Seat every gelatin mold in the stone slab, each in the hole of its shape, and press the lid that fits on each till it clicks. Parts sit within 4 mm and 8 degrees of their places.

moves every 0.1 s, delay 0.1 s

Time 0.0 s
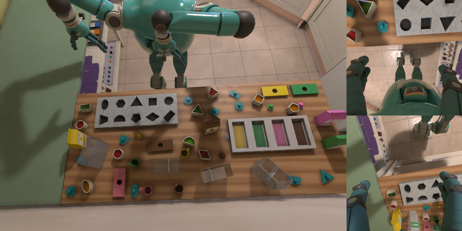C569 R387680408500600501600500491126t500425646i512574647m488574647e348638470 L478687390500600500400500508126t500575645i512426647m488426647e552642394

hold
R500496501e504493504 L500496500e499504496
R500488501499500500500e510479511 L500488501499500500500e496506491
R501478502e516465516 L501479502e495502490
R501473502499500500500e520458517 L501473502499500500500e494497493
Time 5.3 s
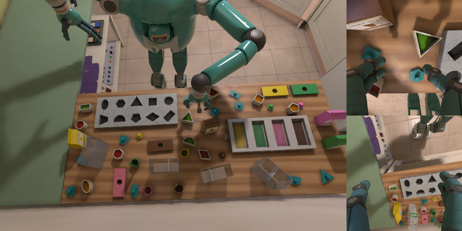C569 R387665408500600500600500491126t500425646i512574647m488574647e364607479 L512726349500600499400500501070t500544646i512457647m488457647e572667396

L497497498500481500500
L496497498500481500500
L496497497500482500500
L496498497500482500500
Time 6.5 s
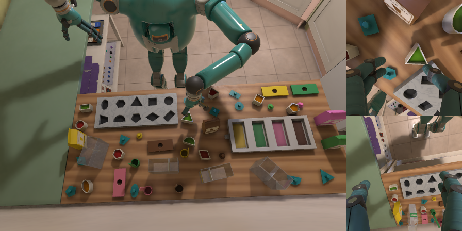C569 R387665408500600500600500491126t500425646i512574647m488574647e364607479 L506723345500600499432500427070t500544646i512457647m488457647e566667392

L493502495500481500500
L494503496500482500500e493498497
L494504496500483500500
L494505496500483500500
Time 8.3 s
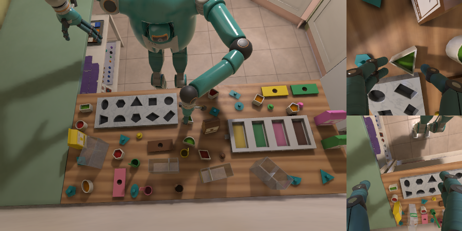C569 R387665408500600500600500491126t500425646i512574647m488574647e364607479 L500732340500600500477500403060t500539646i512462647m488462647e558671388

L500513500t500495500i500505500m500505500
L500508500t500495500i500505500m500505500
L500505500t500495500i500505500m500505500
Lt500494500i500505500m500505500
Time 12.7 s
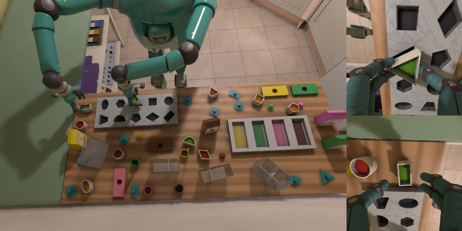C569 R361729359500600500489500599059t500462646i512538646m488538646e356643428 L430728366501600501501501400037t500531645i512474646m488480647e502669386

Rt500504500i500496501m500496501 L500501500500499499500
R499505501t500505500 L499502501500498499500
R498511501t500505500i500495500m500495500 L498504502500498499500
R498515501500499501500t500505500i500495500m500495500e498509497 L499507502500498499500
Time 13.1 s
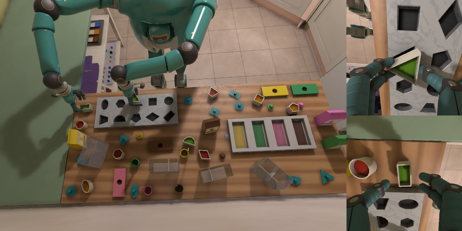C569 R360730359500600500489500599052t500465646i512535647m488535647e356643428 L430728366502600501503501400037t500531645i512474646m488480647e502669386

R499516500t500505500i500495500m500495500e496512498 L500508501
R499515500500500500500t500505500i500495500m500495500e497511498 L500508500
R499513500t500505500i500495500m500495500e498510497 L500509500
R500508500t500505500i500495500m500495500e498507499 L500508500
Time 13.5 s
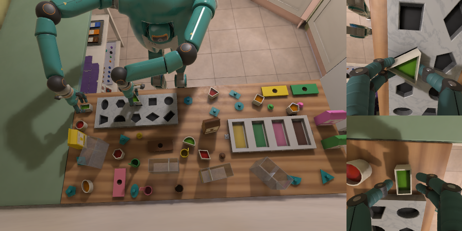C569 R360737359500600500488500599040t500471646i512529647m488529647e355648427 L430732366503600501504501400037t500531645i512474646m488480647e501671386

R500505500t500505500i500495500m500495500 L500510500
R500502500t500505500i500495500m500495500 L500510500
Rt500505500i500495500m500495500 L500510501
Rt500505500i500495500m500495500 L500505500
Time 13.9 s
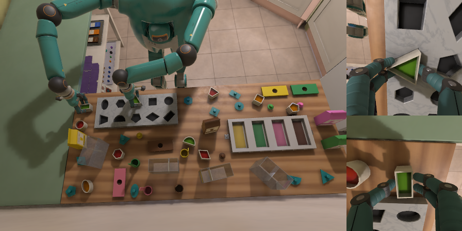C569 R360739359500600500488500599030t500476646i512524647m488524647e355649427 L430736366503600501504501400037t500531645i512474646m488480647e501673386

Rt500501500i500499500m500499500 L500502500
Rt500507497i500495498m500495498 Lt500486497i500509498m500510497
Rt500513495i500491497m500491497 Lt500485497i500510498m500511497
R500500500t500516494i500488496m500488496 Lt500488497i500508498m500509497
R500495500 L500501500t500496499i500503499m500503499
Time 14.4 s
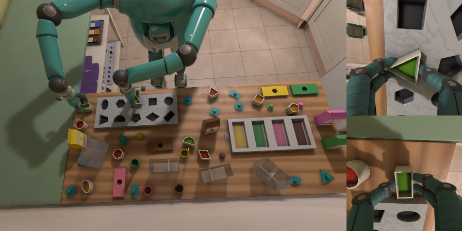C569 R360739359500600500488500599027t500478645i512522647m488522647e355649427 L430737366503600501504501400037t500531645i512474646m488480647e501674386

R500489500i500488496m500488496 L500500500t500501500i500499500m500499500
R500480501 Lt500502500i500498500m500498500
R500473503 L500500500t500503500i500497500m500497500
R499468511500499500500 L500499500t500504500i500496500m500496500
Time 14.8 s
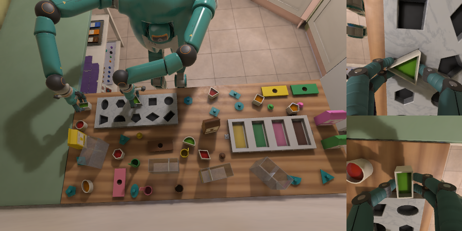C569 R360733360500600500488500599026t500478645i512522646m488522646e354647428 L430737366503600501504501400041t500533645i512473646m488478647e501674386

R498465519 L500498500t500512500i500486500m500480500
R497463526500498500500e482487531 L500493500t500512500i500481500m500474499
R498465529501497500500 L500488501t500507500i500486500m500480499
R498470527501496500500 L503482500500499500500i500494500m500493499
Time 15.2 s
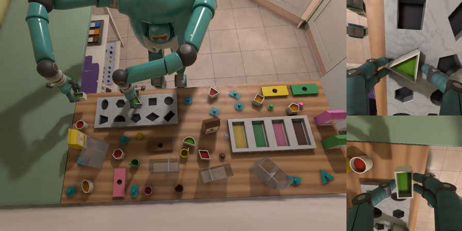C569 R359718368499600500486500599026t500478645i512522646m488522646e349640438 L430735366503600501504501400068t500544645i512459647m488459647e501673386

R499476523500496500500 L507477498i500501500m500501500
R500483517 L519475496500497500500i500501500
R500489511501498500500 L530475496500496500500i500501500
R500494505 L541476494500495500500
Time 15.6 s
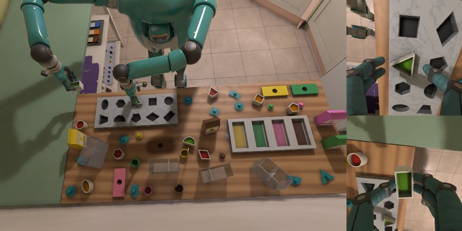C569 R358708378499600500481500598026t500478645i512522646m488522646e343638450 L438724365502600501508500400071t500544645i512456647m488456646e509667384

L548478493500493500500
L552482493500492500500
L554485493500492500500
L555490493501492499500
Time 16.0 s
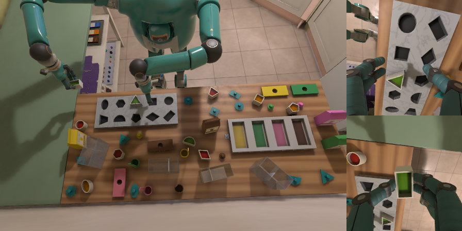C569 R358707378499600500480500598026t500478645i512522646m488522646e343638450 L456716363502600500517500402071t500544645i512456647m488457646e525663382

L555493493501492499500
L555495493500492500500
L556497492500491500500
L556497492500491499500
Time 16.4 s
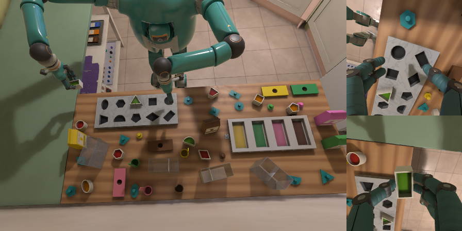C569 R358707378499600500480500598026t500478645i512522646m488522646e343638450 L480713361501600501529500404071t500544645i512456647m488457646e548661385

L555496492501491499500
L554496493501491500500
L552498493500492500500e537493521
L546498494500493499500
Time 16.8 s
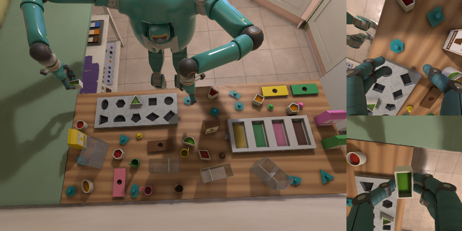C569 R358707378499600500480500598026t500478645i512522646m488522646e343638450 L507712358501600501543501410071t500544645i512456647m488457646e571659396

L538497495500494499500
L527499496500495500500
R500500500 L518499497500497500500
L509500499
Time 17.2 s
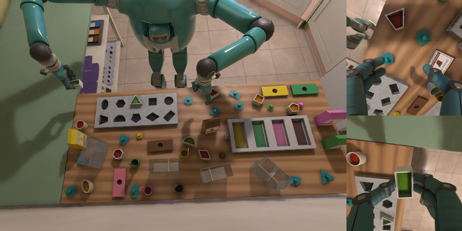C569 R358707378499600500480500598026t500478645i512522646m488522646e343638450 L519711357501600501549501413071t500544645i512456647m488457646e578658401

hold
hold
hold
hold
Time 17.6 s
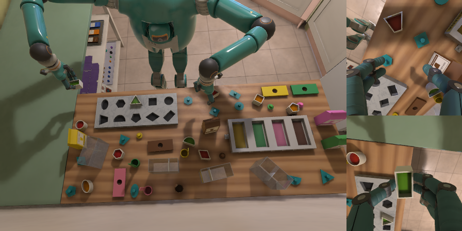C569 R358707378499600500480500598026t500478645i512522646m488522646e343638450 L520711356501600502550501413071t500544645i512456647m488457646e579658402

R499499501
R497497503500501500500
R495495504
R494494505500502500500
R492493507500502500500e497499509
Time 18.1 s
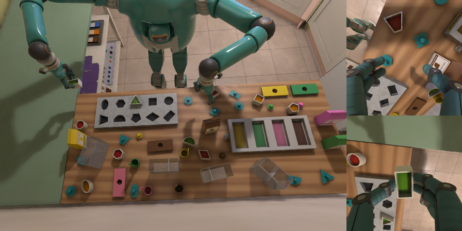C569 R357706379499600500481500598026t500478645i512522646m488522646e342638451 L520711356502600502550501413071t500544645i512456647m488457646e579658402

R491492509500502500500e498496510
R490491511500503500500e497497512
R489491512500503500500e496498514
R489492513500503500500e496499514
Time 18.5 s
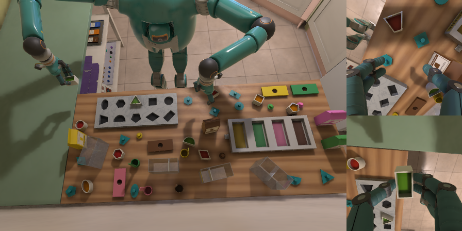C569 R353703382499600500485500599026t500478645i512522646m488522646e341637456 L520711356501600502550501413071t500544645i512456647m488457646e579658402

R490492513500504500500e496500514
R491494514501504500500e495503514
R492494514500504500500e494504515
R493496514500503500500e494505516
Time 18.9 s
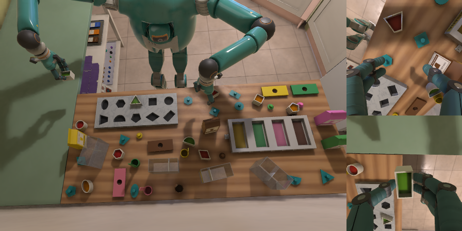C569 R348700388500600500490500600026t500478645i512522646m488522646e339638462 L520711356502600502550501413071t500544645i512456647m488457646e579658402

R495499514500502500500e495506513
R498501513501502500500e494508511
R501501511500502500500e495510510
R503504510e495508508
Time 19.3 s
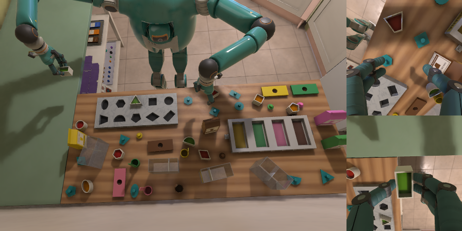C569 R346699394500600500494500600026t500478645i512522646m488522646e336641468 L520711357502600502550501413071t500544645i512456647m488457646e579658402

R506506507
R508505505501499500500
R509506504501498500500e500500502
R509505503e500500502
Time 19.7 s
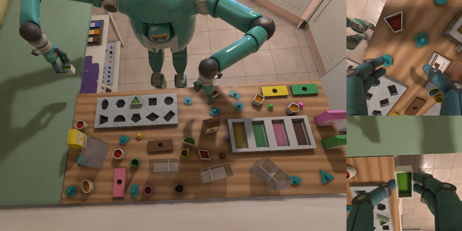C569 R348701397500600500494500600026t500478645i512522646m488522646e334644470 L520711356502600502550501413071t500544645i512456647m488457646e579658402

R506503502e496508501
R503502501500499499500e492518498
R507502499500498499500e489530494
R516503497499496500500e489535489
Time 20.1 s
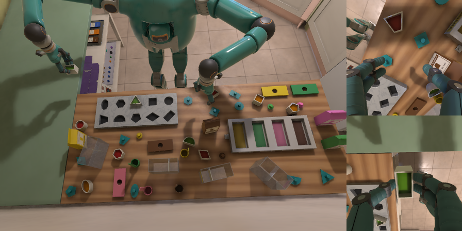C569 R351703398500600501493499600026t500478645i512522646m488522646e333647470 L520712357502600502550501413071t500544645i512456647m488457646e579659402

R525507496500493500500
R525508495501493500500
R521502495500494500500e499513485
R520502496500494500500e500507486
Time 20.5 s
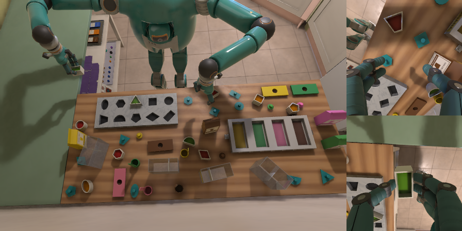C569 R359705397500600500486500599026t500478645i512522646m488522646e329660464 L520711356502600502550501413071t500544645i512456647m488457646e579658402

R518501497500494500500e501506487
R516499496500494500500e501505488
R514501497500495499500e501503491
R512498497499496500500e501501493
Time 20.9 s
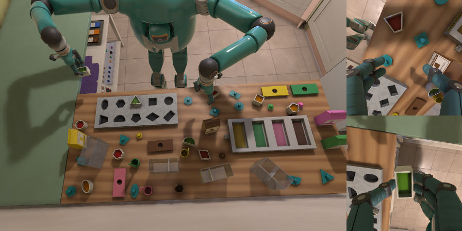C569 R367706396500600501477499597026t500478645i512522646m488522646e330663458 L520711357502600502550501413071t500544645i512456647m488457646e579658402

R510500498500497500500e501503492
R507499498500497500500e501500494
R505499499
hold
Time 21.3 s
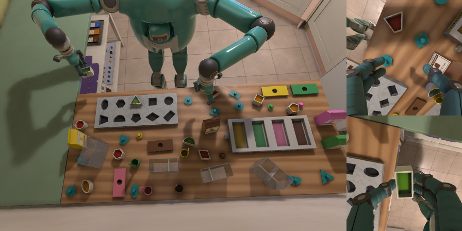C569 R371705395500600500471500596026t500478645i512522646m488522646e331663455 L520711356502600502550501413071t500544645i512456647m488457646e579658402

hold
hold
R504500497500499500500
R510500494500498500500
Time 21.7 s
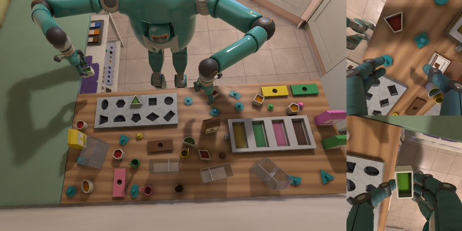C569 R372705395500600500471500596026t500478645i512522646m488522646e331663455 L520711356502600502550501413071t500544645i512456647m488457646e579658402

R518501491500497500500e504506481
R525502487500496500500e507504474
R533502483500494500500e511503466
R539502479500493499500e515500461
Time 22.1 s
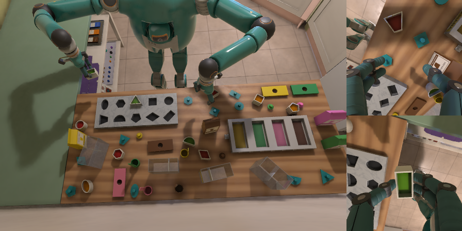C569 R379706391500600500467500594026t500478645i512522646m488522646e333666447 L520711356502600502550501413071t500544645i512456647m488457646e579658402

R544502477500492499500e520498457
R546503476500492500500e524499455
R547503476499492500500e527496457
R547503476499492500500e530498459
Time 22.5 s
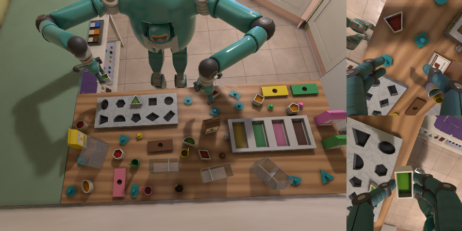C569 R397707382500600500456500590026t500478645i512522646m488522646e342666429 L520711356502600502550501413071t500544645i512456647m488457646e579658402

R547502476500492499500e534500460
R547502475500492499500e535494464
R547504475499492500500e537494467
R547504475499493500500
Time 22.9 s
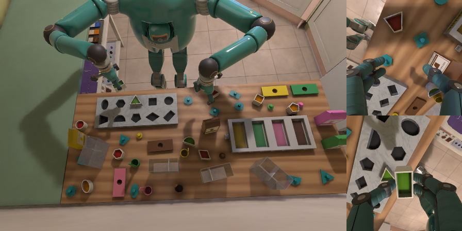C569 R418708372500600501446500584026t500478645i512522646m488522646e356664412 L520711356502600502550501413071t500544645i512456647m488457646e579658402

R547506476499493499500
R546509476500494499500
R546510476500494500500
R546511476499494500500
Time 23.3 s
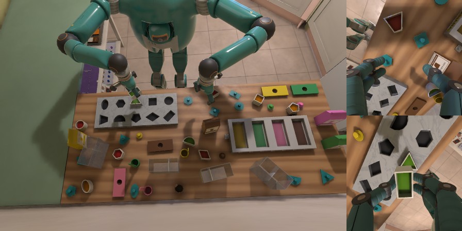C569 R438711362501600500438500578026t500478645i512522646m488522646e375665400 L520711356502600502550501413071t500544645i512456647m488457646e579658402

R546512476499495499500
R544514477499495499500
R542515478499495500500
R540516479499495500500
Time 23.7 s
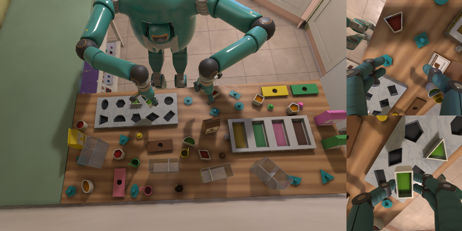C569 R458716353501600500431500573026t500478645i512522646m488522646e396667393 L520711356502600502550501413071t500544645i512456647m488457646e579658402

R534516482499496500500
R526517486
R516515491499499499500
R508512495499499499500
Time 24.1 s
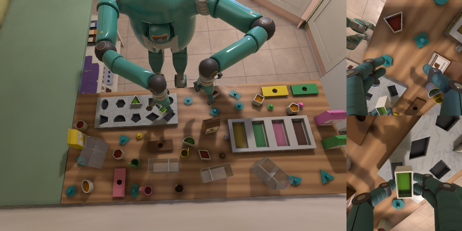C569 R473723345500600500427500569026t500478645i512522646m488522646e415669392 L520711356502600502550501413071t500544645i512456647m488457646e579658402

R503507498
hold
hold
hold
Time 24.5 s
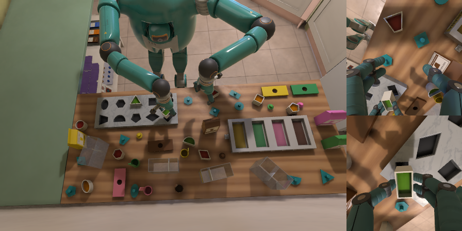C569 R476727344501600499427501568026t500478645i512522646m488522646e418671392 L520711356502600502550501413071t500544645i512456647m488457646e579658402

R500502499
R501504498501500501500
R502504498
R502504498
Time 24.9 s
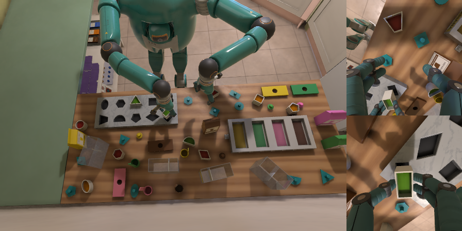C569 R476728344500600500427500568026t500478645i512522646m488522646e419671393 L520711356502600502550501413071t500544645i512456647m488457646e579658402

R501507498
R501510498
R500509499
R500508500
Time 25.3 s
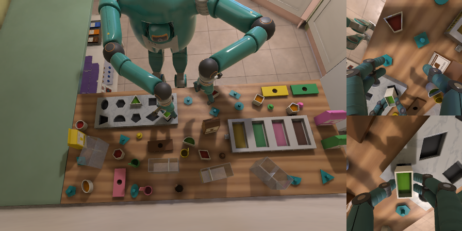C569 R477731343500600500427500568026t500478645i512522646m488522646e421673393 L520711356502600502550501413071t500544645i512456647m488457646e579658402

R500509500
R500510500
R500510500
R500509500
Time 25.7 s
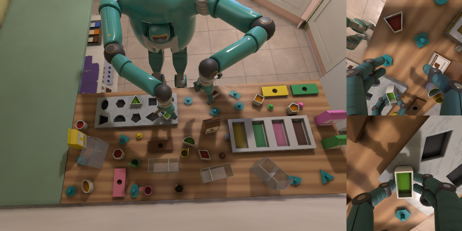C569 R476735343500600500427500568026t500478645i512522646m488522646e421675393 L520711356502600502550501413071t500544645i512456647m488457646e579658402

R500506500500500501500
hold
hold
hold
